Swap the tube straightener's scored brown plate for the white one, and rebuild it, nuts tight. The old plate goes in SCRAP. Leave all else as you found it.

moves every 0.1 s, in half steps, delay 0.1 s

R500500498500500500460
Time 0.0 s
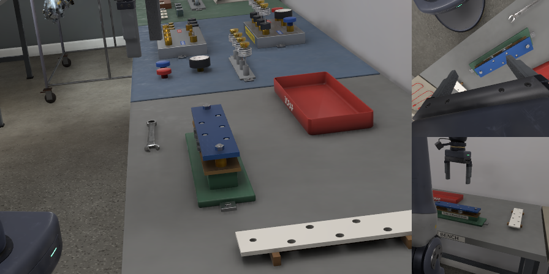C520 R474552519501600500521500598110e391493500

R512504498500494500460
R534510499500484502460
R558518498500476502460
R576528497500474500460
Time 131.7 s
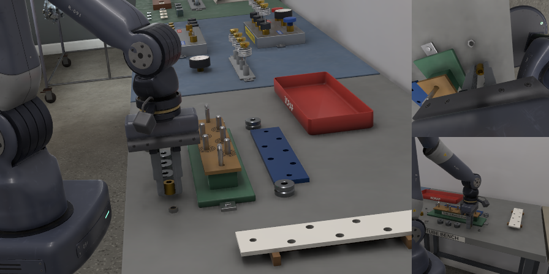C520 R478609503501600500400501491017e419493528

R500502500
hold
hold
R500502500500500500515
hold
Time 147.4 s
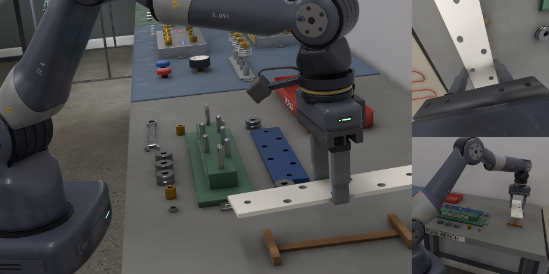C520 R534591459501600499476501597058e462516502

R449482596500448500500
R445494600500448500500
R445500602500448500500
R447500602500450502500
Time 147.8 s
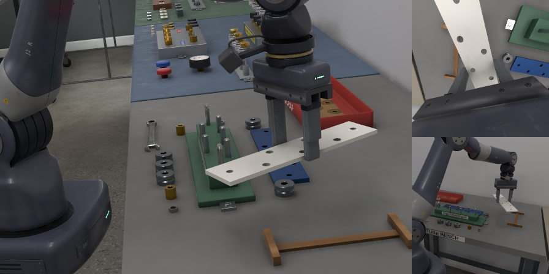C520 R525585478502600499441502581058e449504514

R449498600500450502500
R447498602500448500500
R445500602502448500500
R447500598502450500500
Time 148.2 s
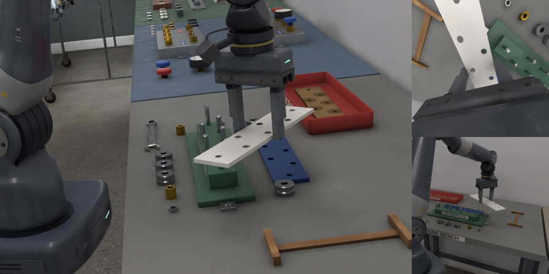C520 R513585501502600499414502552058e436497525

R447500600500450500500
R449498598500450502500
R455500588502448502500
R463504572502452500500
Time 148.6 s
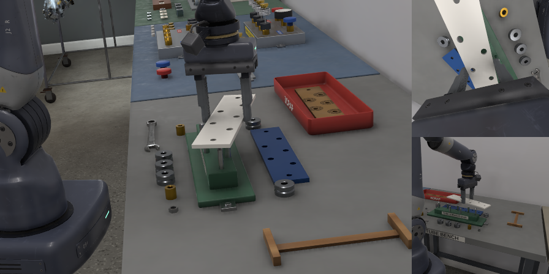C520 R502585523502600499401502516058e423494531

R476512544502468500500
R490520518500486500500
R498516504
hold
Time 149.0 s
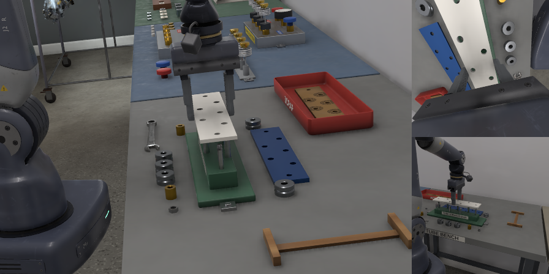C520 R496588534502600500400502491058e419493533

hold
hold
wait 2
R502500496
hold
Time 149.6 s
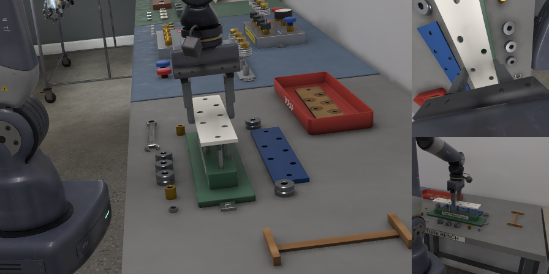C520 R496589534502600500400502491058e419493533

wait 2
R498500500
R498504500
R498510500
R498516500
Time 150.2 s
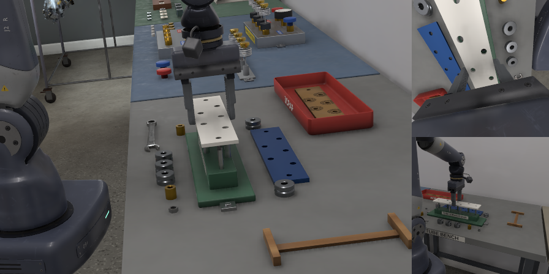C520 R497590533502600500400502491058e420493533

R500516500
R500512498
R500506498
hold
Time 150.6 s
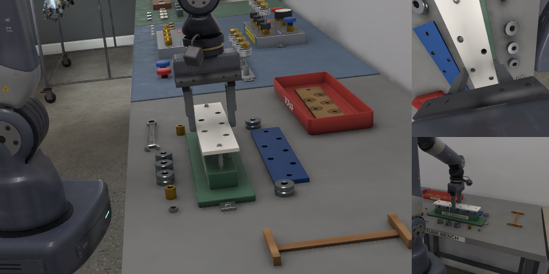C520 R497593533502600500400502491058e421493533

hold
hold
R498514500
R500530500
R500536500
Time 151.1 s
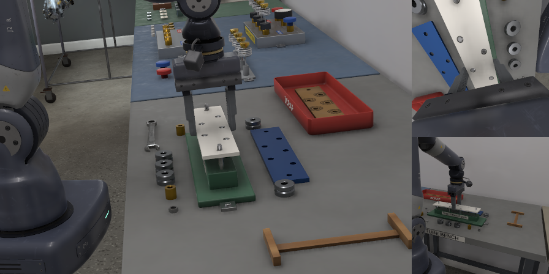C520 R497595533502600500400502491058e422493533

R500532498
R500518498
hold
hold
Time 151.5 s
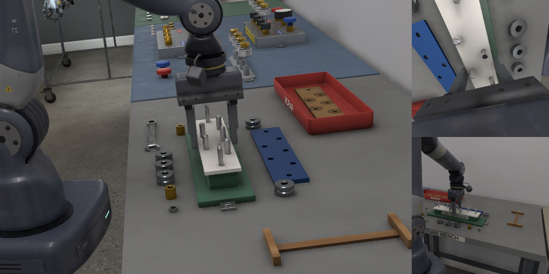C520 R497601533501600500400501491058e426494533

R498502500500500500514
hold
hold
hold
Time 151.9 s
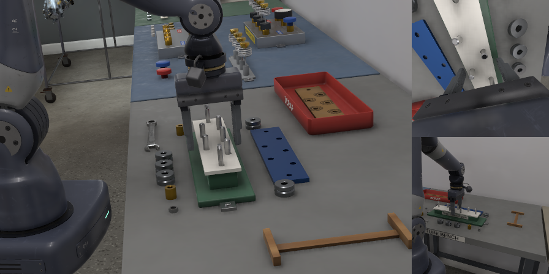C520 R497601534501600500400501491072e426494533

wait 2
R500468498
R498436502
R488426522
R478434546502500500460
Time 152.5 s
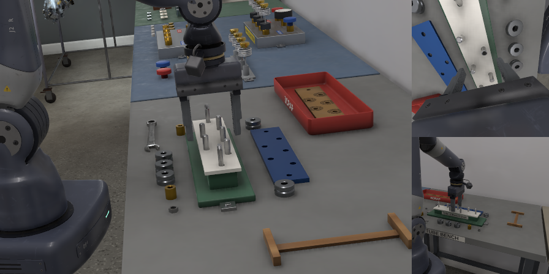C520 R497595534502600500400501491072e422493533

R471462574
R463488594
R459502606
R459504608
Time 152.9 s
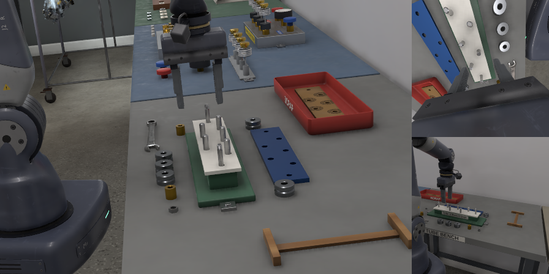C520 R491586549502600500400502491054e413493534

R459508606
R461516600
R469544582502500502500
R478572560
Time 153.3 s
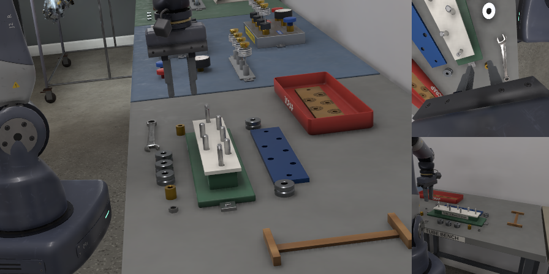C520 R482587572502600500400502491032e413493535

R490578532
R496564510
R498536500
R500512498
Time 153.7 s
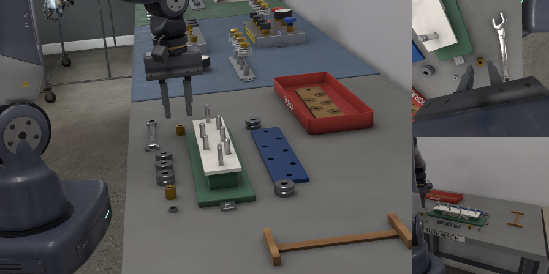C520 R479602580501600501400501491032e421494541

hold
hold
R500512498
R500526498
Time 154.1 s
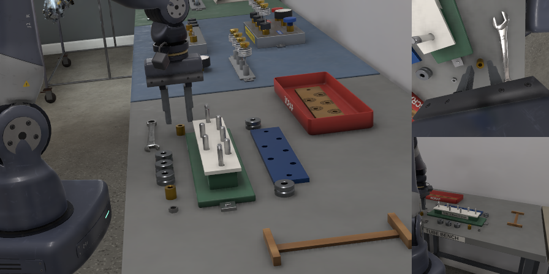C520 R479604580501600501400501491032e422494542

R500530498
R500524500
R500514498
hold
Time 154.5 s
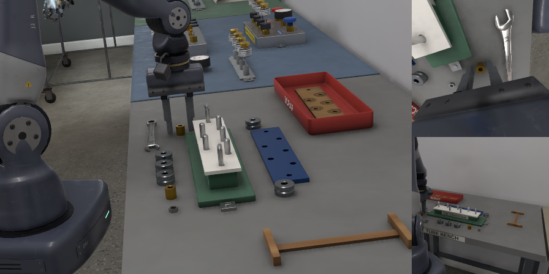C520 R479609580501600501400501491032e426495544

R500500498
R500500500500500500468
hold
R498498498
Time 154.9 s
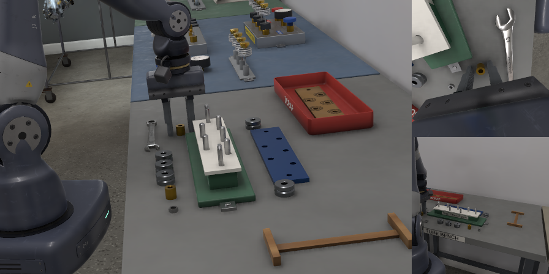C520 R479610580501600501400501491027e426495545

hold
hold
hold
R500472498
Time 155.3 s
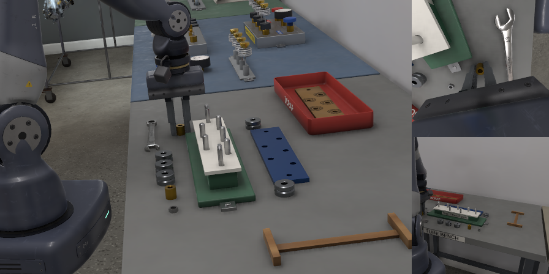C520 R479610580501600501400501491017e426495544

R500442498
R500416496
R506406488
R524416468
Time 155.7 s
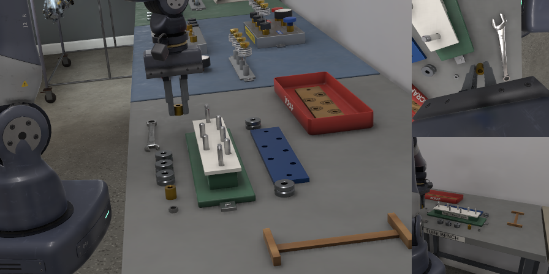C520 R480597580501600501400501491017e420494540

R542436446
R553466430
R557492428
R546510444498500498500
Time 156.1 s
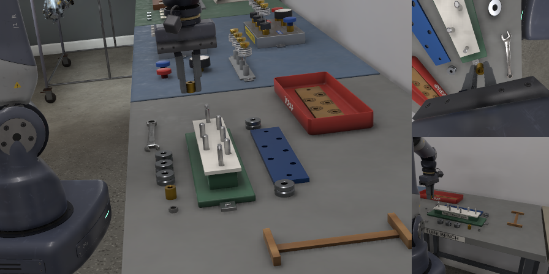C520 R489585568501600501400501491017e416493536

R528518464
R512514482
hold
hold
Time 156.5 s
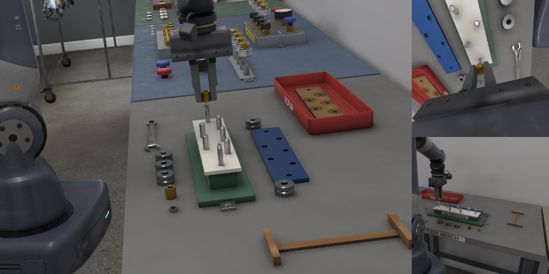C520 R494588561501600500400501491017e420493537

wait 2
R500508500
R500518500
R500528498
R500534498
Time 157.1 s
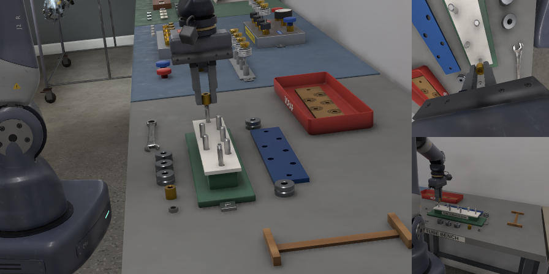C520 R494590561501600500400501491017e421493537

R502536498
R502534498
R502520498
hold
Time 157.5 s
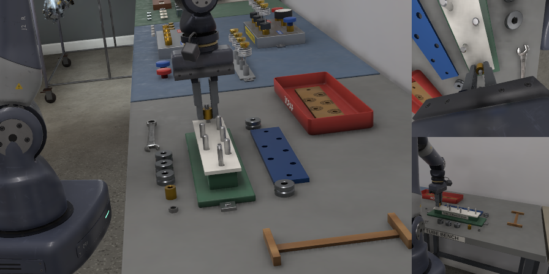C520 R494598561501600500400501491017e425494538

hold
hold
R502500498500500500515
hold
hold
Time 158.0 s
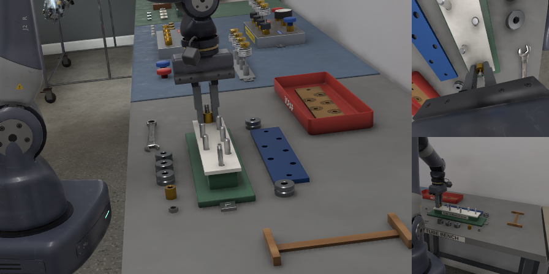C520 R494599561501600500400501491019e426494539

hold
hold
hold
R498474500
R500448502
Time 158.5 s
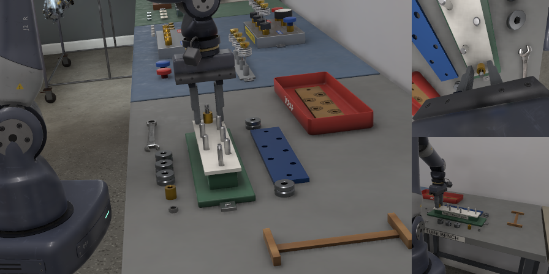C520 R495599561501600500400501491032e426494539

R512436510
R526440524500500500514
R548464544
R564492558
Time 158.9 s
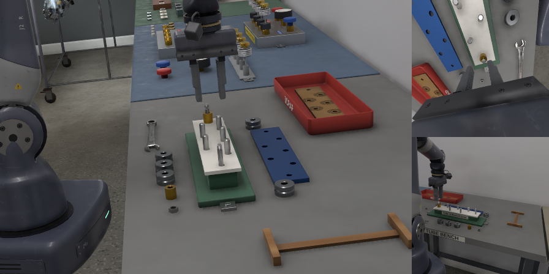C520 R497587564501600500400501491038e423494538

R570514561
R566526558
R550552542
R532572526
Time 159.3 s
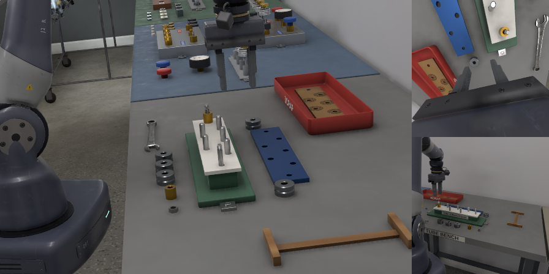C520 R512588577501600500400501491046e439498546

R514570510
R502552502
R498526498
hold
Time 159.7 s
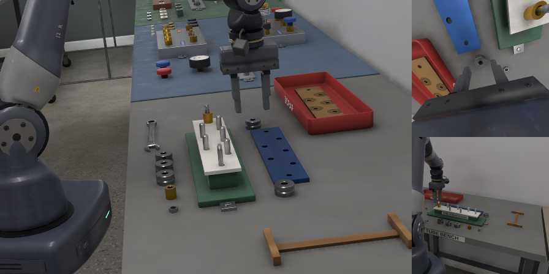C520 R516602580501600500400501491046e447503550

hold
R498498498
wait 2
R498512498
R500526500
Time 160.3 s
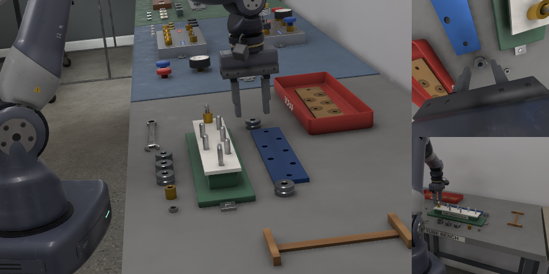C520 R516603580501600500400501491046e448503550

R500530500
R500524498
R498514498
R498504498
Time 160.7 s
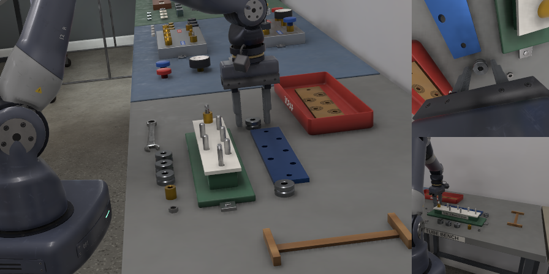C520 R516609581501600500400501491046e450504551

hold
R500498498500500500460
R498498498500500500460
R498498498500500500460
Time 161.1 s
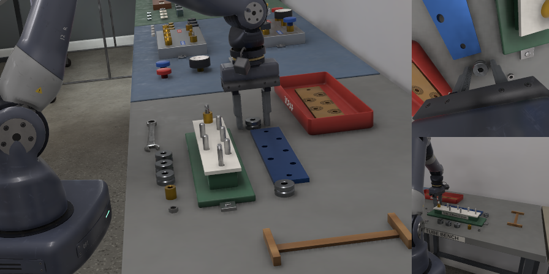C520 R516610580501600500400501491040e450505551

hold
hold
hold
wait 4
R498468498
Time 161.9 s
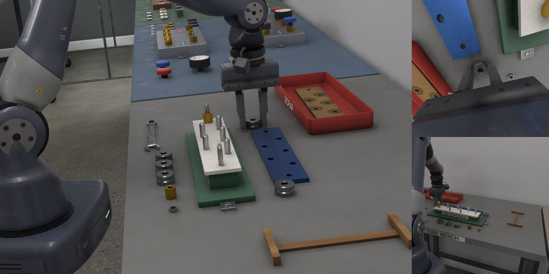C520 R516610580501600500400501491031e450505551

R496434498
R492408492
R488400482
R474418454
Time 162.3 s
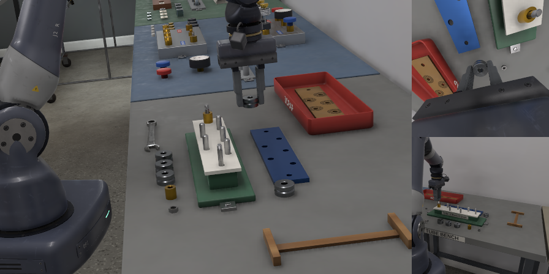C520 R515595580501600500400501491031e445502549

R459446424
R449474406
R447492402500500500500
R449502408
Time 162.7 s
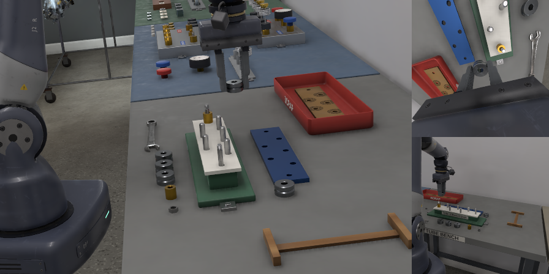C520 R507585564501600501400501491031e432496541

R457508422
R474522450
R490530478
R498522494
